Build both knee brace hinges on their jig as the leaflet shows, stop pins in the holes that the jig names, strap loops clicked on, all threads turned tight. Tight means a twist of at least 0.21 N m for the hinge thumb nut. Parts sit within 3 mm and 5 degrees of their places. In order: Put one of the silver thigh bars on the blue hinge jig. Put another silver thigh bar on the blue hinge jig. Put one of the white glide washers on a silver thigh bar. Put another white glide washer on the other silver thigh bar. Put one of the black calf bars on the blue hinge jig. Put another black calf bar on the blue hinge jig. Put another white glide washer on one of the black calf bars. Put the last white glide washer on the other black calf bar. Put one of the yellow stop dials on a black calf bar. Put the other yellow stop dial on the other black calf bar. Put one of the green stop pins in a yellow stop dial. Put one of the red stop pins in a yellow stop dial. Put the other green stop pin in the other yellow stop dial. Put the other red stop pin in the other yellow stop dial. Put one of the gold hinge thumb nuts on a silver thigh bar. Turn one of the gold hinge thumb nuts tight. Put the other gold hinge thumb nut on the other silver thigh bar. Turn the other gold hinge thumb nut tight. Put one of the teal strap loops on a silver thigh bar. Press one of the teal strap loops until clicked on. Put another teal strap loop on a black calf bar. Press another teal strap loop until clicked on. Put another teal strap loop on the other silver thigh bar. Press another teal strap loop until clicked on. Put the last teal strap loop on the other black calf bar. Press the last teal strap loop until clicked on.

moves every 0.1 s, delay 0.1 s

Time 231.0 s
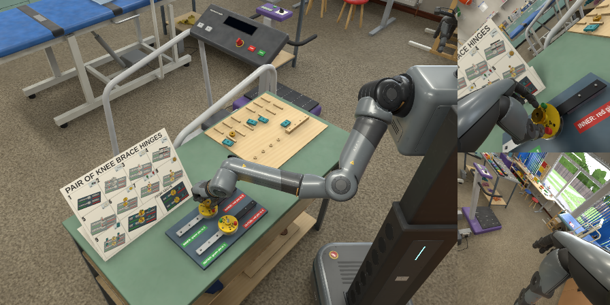C544 R706666575500600500534500594096t517487622i529606623m506607625r482607621e780634519 L480763458501600500579499439019t516479623i526429625m506456569r487459562e582703424

L500501500499446501500r500501504e523538536
L501501500499444501500
L502501500499442501500r500500501
L502501500498441500500r500500501
L501501500498441500500
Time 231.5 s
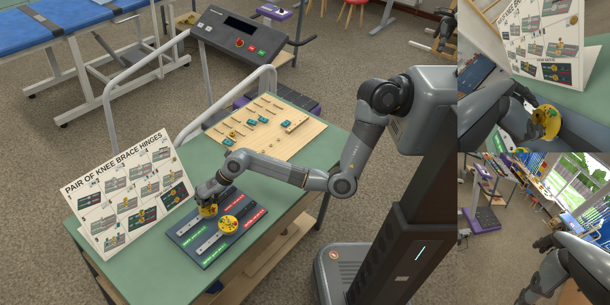C544 R706666575500600500534500594096t517487622i529606623m506607625r482607621e780634518 L481763458500600502592499538019t516479623i526429625m506457574r487460566e592721443

L501500501498441500500
L502500501499442500500e464493547
L502500501499442500500
L502499501498454499500
L501499502498478499500
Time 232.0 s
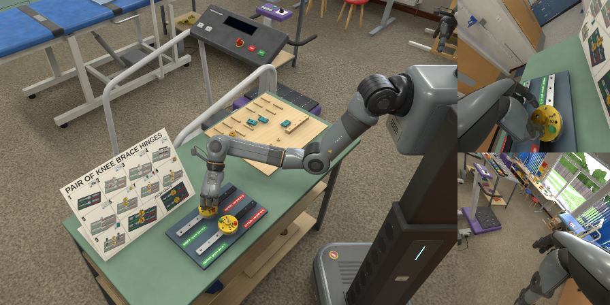C544 R706666575500600500534500594096t517487622i529606623m506607625r482607621e780633518 L482764458499600501510499600019t516479623i526429625m506457574r487460567e577721470

hold
hold
hold
hold
L500500500500501500500t501497500i500502500
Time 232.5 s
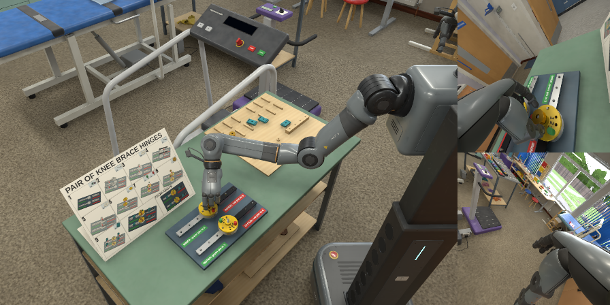C544 R706666575500600500534500594096t517487622i529606623m506607625r482607621e780633518 L482764458500600500499500600019t516479623i526429625m506457574r487460567e572718474

L500500500501503500500t501495500i500504500
L500500499501504500500
L501500499500505500500t500501500i500504500
L500501500500508500500i500504500
L499501499500514500500t500501500i500504500
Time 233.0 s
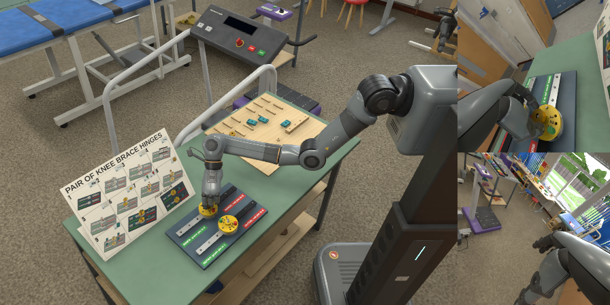C544 R706667575500600500534500594096t517487622i529606623m506607625r482607621e780633518 L482764458500600500506500600015t517477624i525434625m506457574r487460567e574719473

L499501499500531500500t500497500i500502500
L499502499500548499500t501489498i500507498m500500499r500500498e534513462
L499501499500556500500t501483496i499514495m500500497r500500497
L499501499501558500500t501481495i499517494r500500497
L498501500501558500500t502481495i499518494m500500497r500500497e523491449
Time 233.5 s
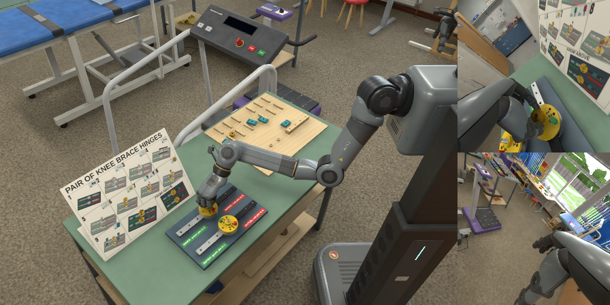C544 R706667575500600500534500594096t517487622i529606623m506607625r482607621e780634519 L481764458500600500574500567012t516475623i525436625m506457572r487460564e587724458

L498501500501558500500m500500497r500500497
L499501500501557500500m500500497r500500497
L499501500501555499500m500500497r500500497
L499502500501554499500
L499502500501552499500m500500497r500499497e472463472
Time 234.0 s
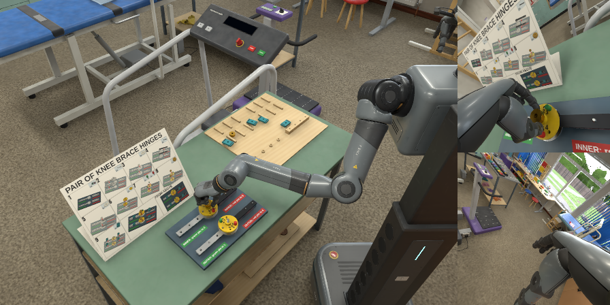C544 R706667575500600500534500594096t517487622i529606623m506607625r482607621e780633518 L481764458500600499594500467012t515475623i525436625m506456568r487460560e591713431

L499502500501550499500
L498502501501550499500
L498502501501551499500t505482496m500499498r500499499
L499502502501552499500
L499502502501548499500
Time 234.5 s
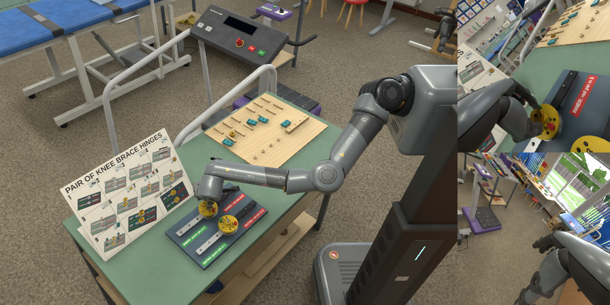C544 R706667575500600500534500594096t517487622i529606623m506607625r482607621e780633518 L480764459499600500526500403012t516475623i525436625m506456564r487458557e572697427

L499501501501529499500
L499501501
hold
hold
L500501500500499499500t503487497i499512496r500499500
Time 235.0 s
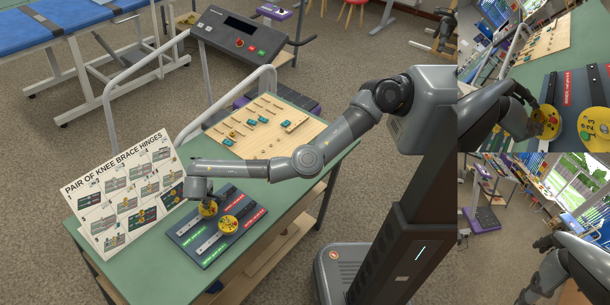C544 R706667575500600500534500594096t517487622i529606623m506607625r482607621e780633518 L480764460499600501491501400012t516475623i525436625m506455564r487458557e559692437

L500500500500497499500t501496499i500504499r500499500
L500499500500496500500t500501500i500499500r500501500
L500497500500496500500t501502500i500499500r500501500
L500497500500493500500t501502500i500498500
L500498500500486500500t500502500i500498500
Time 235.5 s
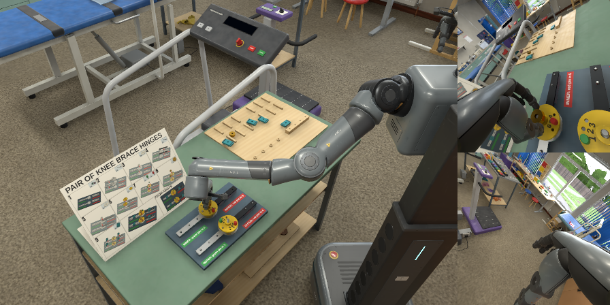C544 R706666575500600500534500594096t517487622i529606623m506607625r482607621e780633518 L480764460500600501497501400016t516477624i525434625m506455564r487458557e560692435

L500500499499468500500t500503500i500496500
L500501498499451500500i500496500m500500502r500500502e547521472
L501499498500446501500t500501500m500501505r500501505e551530484
L501498498501446501500t501499500m500500506r500501505
L501499499500447501500i500499500m500500506r500501506e538531509
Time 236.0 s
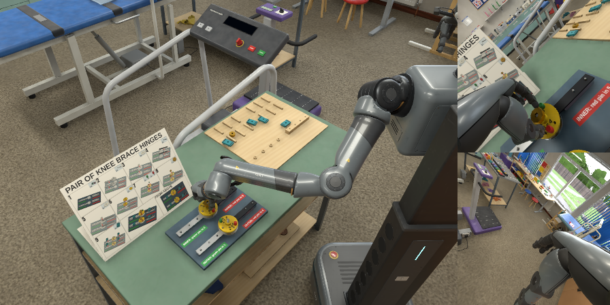C544 R706666575500600500534500594096t517487622i529606623m506607625r482607621e780633519 L480764458501600500566499425020t516480623i526430625m506456567r487459560e578701425

L500500501500448501500m500500506r500501505
L500501501500446501500
L501501500499443501500r500500502
L501501500498442501500m500500501
L502501500498441500500
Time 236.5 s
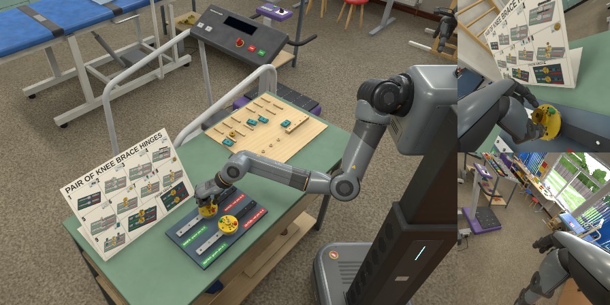C544 R706666575500600500534500594096t517487622i529606623m506607625r482607621e780633519 L481763458500600501598499519019t517479623i526429625m506456574r487460566e593718438

L502501500499441500500
L501501501499441500500
L501500501498441500500
L502500501498442499500
L502499502499457499500
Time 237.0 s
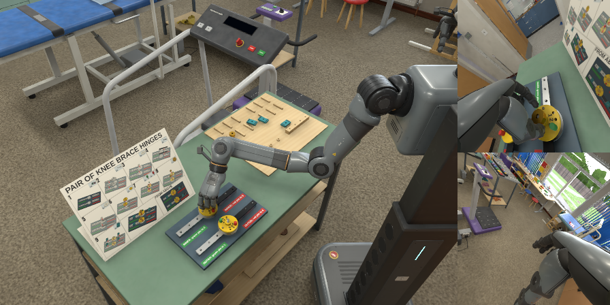C544 R706666575500600500534500594096t517487622i529606623m506607625r482607621e780633518 L482764458499600501527499596020t517479623i526429625m506456575r487460567e581723467

L502499502499480499500
hold
hold
L500499500
hold
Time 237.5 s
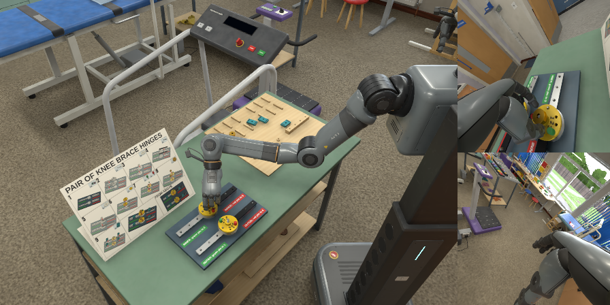C544 R706666575500600500534500594096t517487622i529606623m506607625r482607621e780633518 L482764458500600500498500600020t517479623i526429625m506456575r487460567e572718475

L499500501500501500500t500497500i500503500
L500500501500502500500t500495500i500505500
L500500500500503500500i500505500
L500500499500504500500t500496500i500505500
L500500499500506500500t500501500i500505500
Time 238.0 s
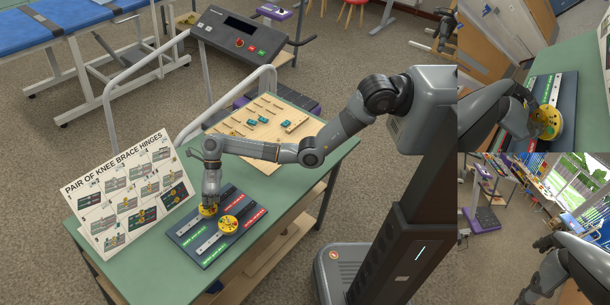C544 R706667575500600500534500594096t517487622i529606623m506607625r482607621e780633518 L482764458500600500501500600014t517475624i525433625m506456575r487460567e573719475

L500501499500508500500t500496499i499504499
L500501499500514500500t501489498i499510497m500500498r500500498
L499502500500533500500t502481495i499515494m500500497r500500497e525512473
L499502499500550500500t502481495i499516494m500500497r500500497
L499502499501557499500t503481495i499517494m500500497r500500497
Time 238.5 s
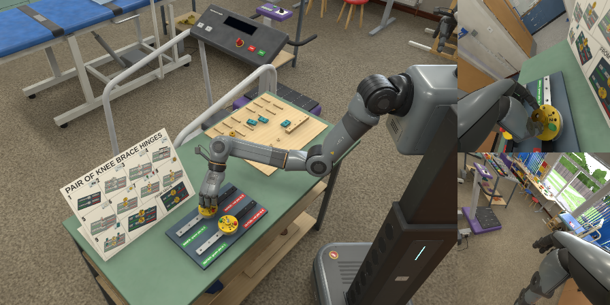C544 R706667575500600500534500594096t517487622i529606623m506607625r482607621e780633518 L481764458500600500541500591011t516474623i525436625m506456572r487460564e579722468

L499502499501558499500m500500497r500500497
L498503500501558500500m500500497r500500497e523492449
L498503500501558500500m500500497r500500497
L499503501501557499500
L499503501501556499500m500500497r500499497
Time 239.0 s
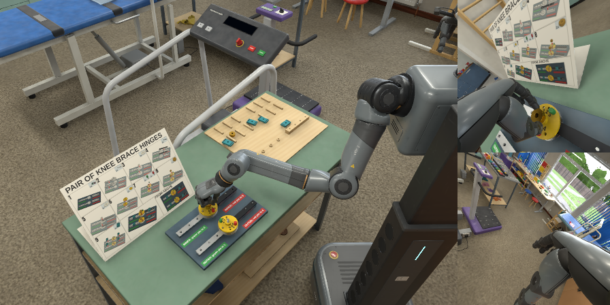C544 R706667575500600500534500594096t517487622i529606623m506607625r482607621e780633519 L481764458500600499600500505011t515473623i525436625m506456568r487460560e593720442

L499504501501554499500
L499504501501553499500e471463473
L499504501501552499500t505482495m500499498r500499499e464470491
L499504501501553499500e458476506
L500504502501553498500e453479520
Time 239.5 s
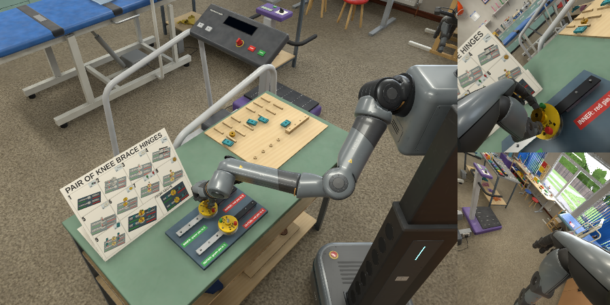C544 R706667575500600500534500594096t517487622i529606623m506607625r482607621e780633518 L480764459499600499557500418011t515473623i525436625m506455564r487458557e580702424

L500504502501552498500
L500504502501543499500
L500503502500523499500
hold
L500503501500501499500
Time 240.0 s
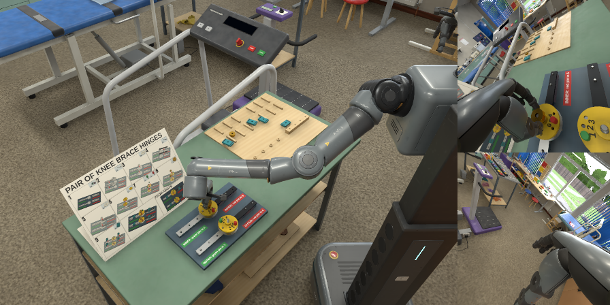C544 R706667575500600500534500594096t517487622i529606623m506607625r482607621e780634518 L480764460499600500491500400011t516474623i525436624m506455564r487458557e559692437

hold
hold
L500502500500498500500t503489498i499510497
L500501500500497500500t501498500i500502500
L500500500500497499500t500501500i500499500
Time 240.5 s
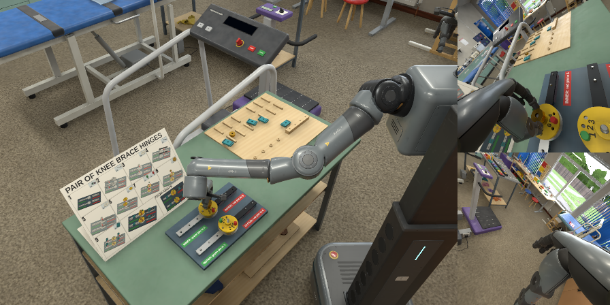C544 R706667575500600500534500594096t517487622i529606623m506607625r482607621e780634518 L480764460499600500492500400012t515474623i525436625m506455564r487458557e559692437

L500499500500496499500t500501500i500499500
L500499500500492500500t500502500i500498500
L500499500500486500500t500502500i500498500
L500499499500469500500t501503500i501497500
L500500498500451500500
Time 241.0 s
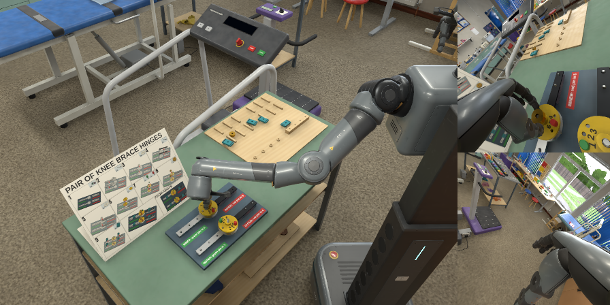C544 R706666575500600500534500594096t517487622i529606623m506607625r482607621e780634518 L480764460500600500511500401017t515477624i525433625m506455564r487458557e563694433

L501499497500445501500t501501500i500498500m500501503r500501502e552529482
L501498498500446502500i500498500m500500506r500501505
L501499500500447501500i500498500m500500506r500502506e539532510
L500500501500447501500m500500506r500501506
L500501500499445501500t501500500m500501505r500500505
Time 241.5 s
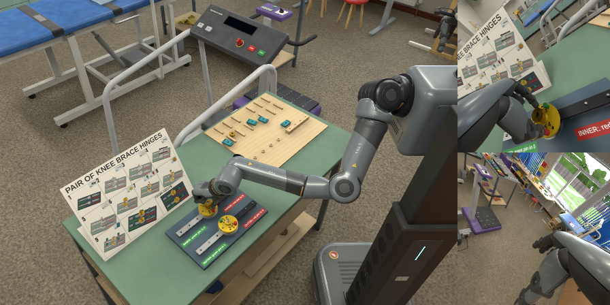C544 R706666575500600500534500594096t517487622i529606623m506607625r482607621e780634519 L481763458501600500585499447020t516479624i526430625m506456569r487459561e587708426

L501501500499443501500
L502501500499442501500m500500502r500500502
L502501500499442500500
L501500500498441500500m500500501
L501500501498441500500
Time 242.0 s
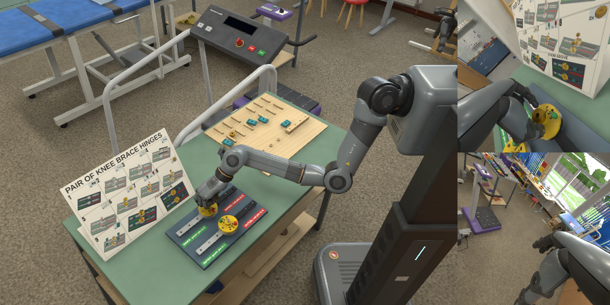C544 R706666575500600500534500594096t517487622i529606623m506607625r482607621e780633518 L481764458500600502581499559020t517479624i526429625m506456574r487460566e591724451

L502500501498441500500
L502500501499442500500
L502499502499457499500
L502499501499480499500
L501499500
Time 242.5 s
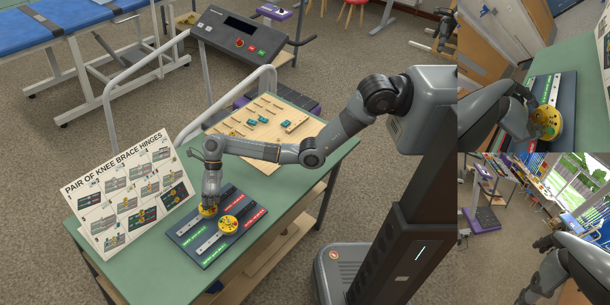C544 R706667575500600500534500594096t517487622i529606623m506607625r482607621e780634518 L482764458500600501500499600019t517479624i526429625m506456575r487460566e574719475

hold
hold
hold
L499501501500502499500t500497500i500503500
L499501500500504499500t500495500i500504500
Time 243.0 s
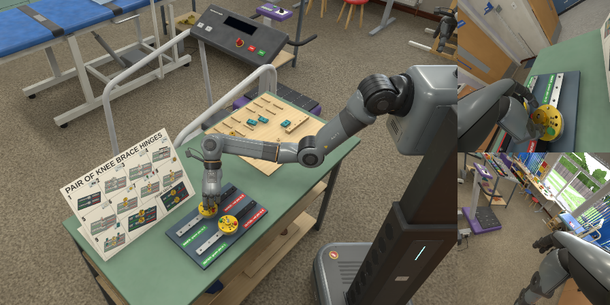C544 R706667575500600500534500594096t517487622i529606623m506607625r482607621e780634518 L482764458500600501499499600019t517479624i526429625m506456575r487460566e572719476

L500500499500505500500t500495500i500504500
L501500499500505500500t500501500i500505500
L501501499500507500500t500501500i500505500
L500501500500513500500t500499500i500501500
L499501500500531500500t501491498i500506498m500500499r500500499e524512475
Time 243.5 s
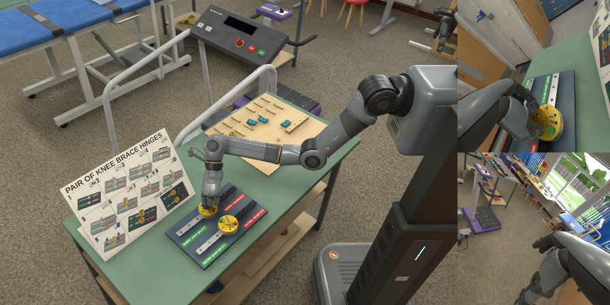C544 R706666575500600500534500594096t517487622i529606623m506607625r482607621e780634518 L482764458500600500511500599014t517477624i525435625m506456575r487460566e574720474

L498502499500548500500t501484497i499512496m500500497r500500497
L499501498501556500500t501481495i498517494
L499501499501558500500m500500497r500500497
L498502500501558500500t503482495i499518494m500500497r500500497e523493449
L497502500501558500500m500500497r500500497
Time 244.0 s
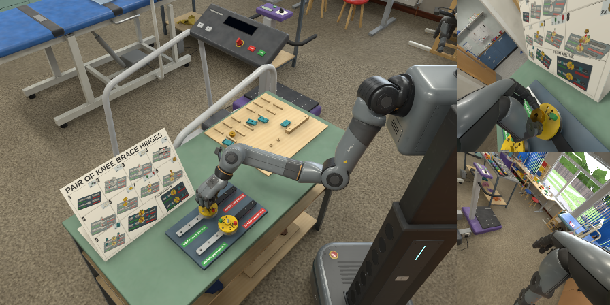C544 R706667575500600500534500594096t517487622i529606623m506607625r482607621e780634519 L481764458500600500587500549011t515473623i525436625m506456571r487460563e590724455

L498502500501557500500m500500497r500500497
L498502500501556499500
L498502501501555499500t505482495m500500497r500499497
L498503501501553499500e472463471
L499503501501552499500m500500497
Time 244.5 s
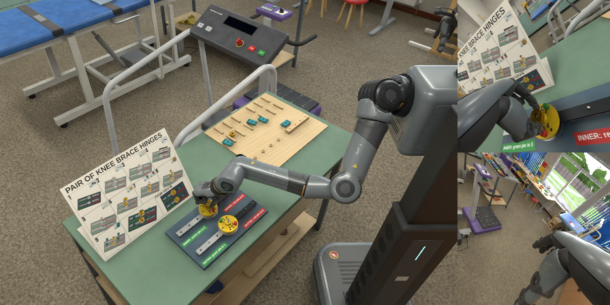C544 R706666575500600500534500594096t517487622i529606623m506607625r482607621e780634519 L480765458500600499585499448011t515474623i525436624m506456567r487459558e588710428

L499503501501553499500r500499499
L499503502501553499500
L499503502501552499500t505482495i499516494m500499499r500499499
L499502502501545499500
L499502502501525499500
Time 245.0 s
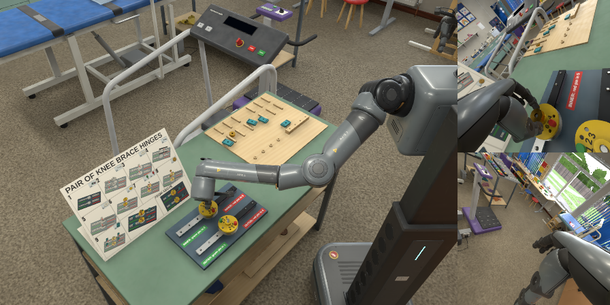C544 R706667575500600500534500594096t517487622i529606623m506607625r482607621e780634518 L480765459499600500504500400011t516474623i525436624m506456564r487458557e565695431

hold
hold
hold
L500501500t503488498i499511497
L500500500499498499500t501497499i500503499
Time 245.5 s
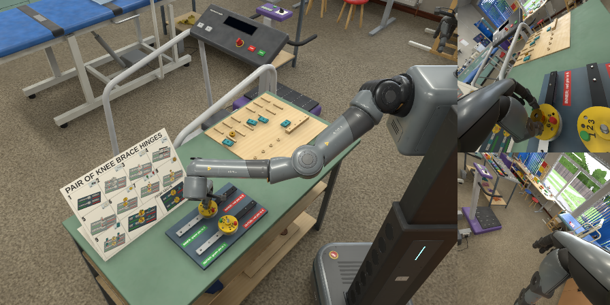C544 R706666575500600500534500594096t517487622i529606623m506607625r482607621e780634518 L480765460500600501491501400012t516474623i525436624m506455564r486458556e558692438

L500499500500496499500t500501500i500499500
L500498500500495500500t500501500i500499500
L500495500500493500500t501502500i500498500
L500493499500489500500t501502500i500498500
L500491499500481500500t501506500i501493500m500501503r500501502
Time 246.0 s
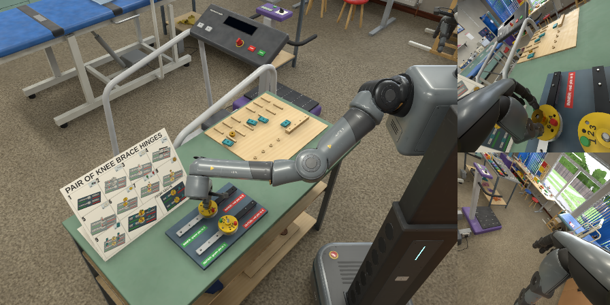C544 R706666575500600500534500594096t517487622i529606623m506607625r482607621e780634518 L480763460500600500501500400016t516477623i525434625m506455564r486458556e561693435

L500490499500477500500t501504500i501493500m500500506r500501505
L500492499500485501500t500503500m500500506r500500506
L500497500500495501500m500500506r500501506
Li500499500m500500505r500501505
Lm500500504
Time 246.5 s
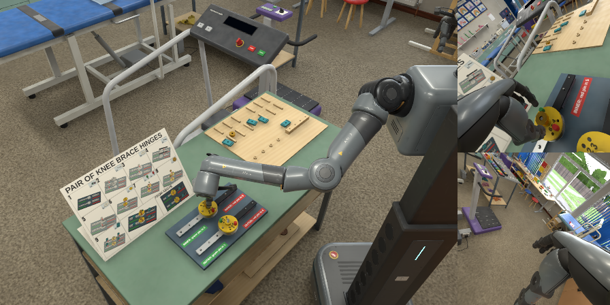C544 R706666575500600500534500594096t517487622i529606623m506607625r482607621e780634518 L480760459500600500526500403024t517482623i526427625m506456572r487459564e569695427

Lr500500502
Lt500503501i500495502m500500505r500500501
Lt500512502i501484502m500496522
Lt500523500i502478500m500475541
Lt500526498i502475497m500451542
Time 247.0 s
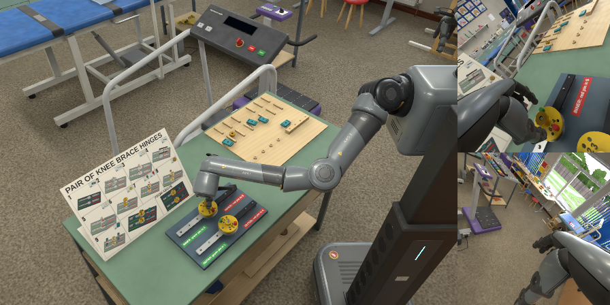C544 R706666575500600500534500594096t517487622i529606623m506607625r482607621e780634518 L480760459500600500525500403038t516490625i527415627m506455590r487460566e569695427

Lt500519497i502483497m500444526
Li501491498m500464507
Lm500482500
hold
L501500500500497500500t500498501i500502501m500504500
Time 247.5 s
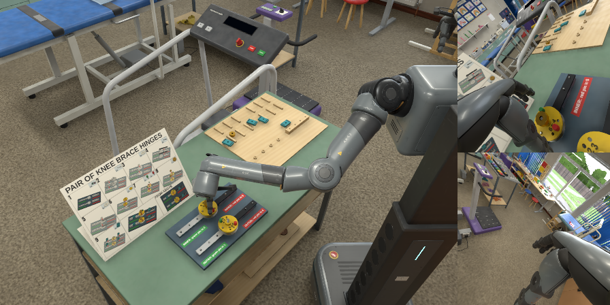C544 R706666575500600500534500594096t517487622i529606623m506607625r482607621e780634518 L480760459500600500525500403096t516513622i529394623m506395625r487460566e569695427

L503500500500484500500t500492502i499508501m500512500
L505500499500470500500t500489502i499511501m500512500
L504499499500463500500t500487501i499511500m500512500e534515488
L502499500500462501500i499512500m500512500e530517496
L500500501500462501500i499512500m500512500
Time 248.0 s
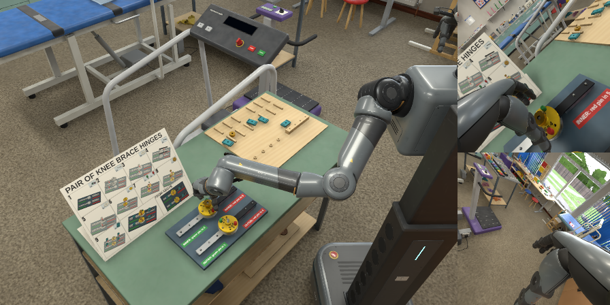C544 R706666575500600500534500594096t517487622i529606623m506607625r482607621e780634519 L481760459501600500560499420080t516503624i528406625m506408625r487460566e580699422

L499501501500462500500i499512500m500512500
L499501501500463500500t500497498i499512500m500511500e518527519
L499501501500463501500t500492499i499506500m500505500
L500500501499462501500t500489500i500505500m500503500
L500500500499462500500t500488500i500503500
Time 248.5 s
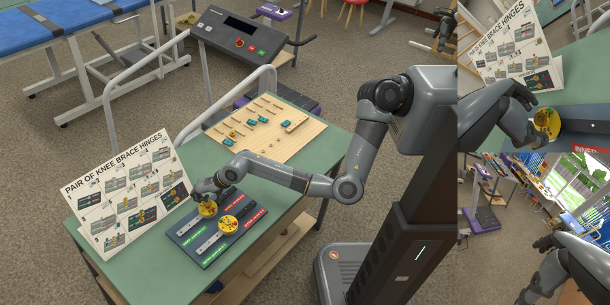C544 R706666575500600500534500594096t517487622i529606623m506607625r482607621e780634518 L481760459500600501599500486050t517491623i526424625m506425625r487460566e591712429

L499501500499462500500t500499500i500502500m500502500
L499502500499462500500t501494499i500505499m500505499r500500499
L500504499499462499500t500497500i500501500m500501500r500500501
L500505500499462499500t500495500m500499500r500500501
L500505500499462500500t500496500i500501500m500500499r500500501
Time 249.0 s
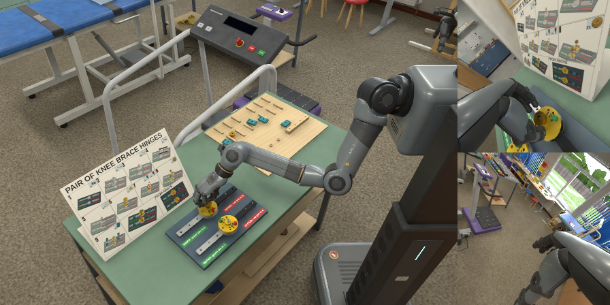C544 R706666575500600500534500594096t517487622i529606623m506607625r482607621e780633518 L481760459500600501583500555037t517482623i526428624m506429624r487460567e590722447

L500505499499462500500t500498500i500499500m500499500e478500531
L500505499500462499500e474496530
L500505499500462499500i500499500e472492531
L500505500499462499500
L501504500499464499500
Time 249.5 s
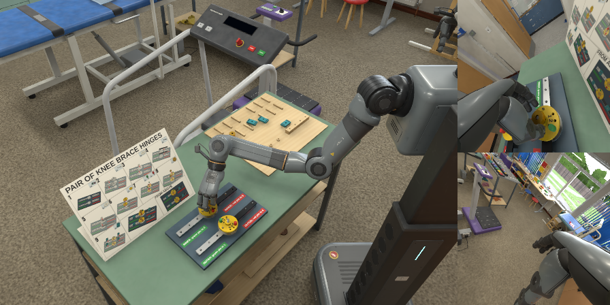C544 R706666575500600500534500594096t517487622i529606623m506607625r482607621e780634518 L481763458500600501526499597036t517480623i526427625m506427624r487460567e578721464

L501502500500478500500
L500501500500493500500
L501500500
hold
Lt500497500i500502500m500502500
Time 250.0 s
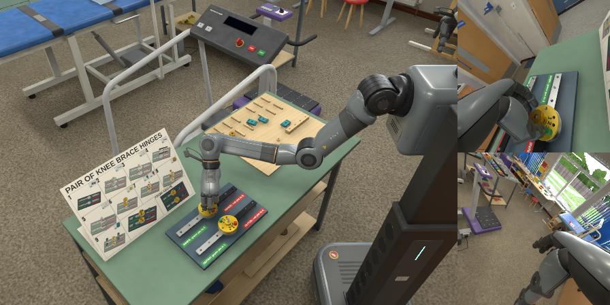C544 R706666575500600500534500594096t517487622i529606623m506607625r482607621e780633518 L481764459500600501499499600036t517480623i526427624m506427624r487460567e571717472

Lt500495500i500504500m500505500
Li500504500
Lt500496500i500504500m500505500
Lt500496500i500504500m500505500
Lt500501500i500504500m500505500
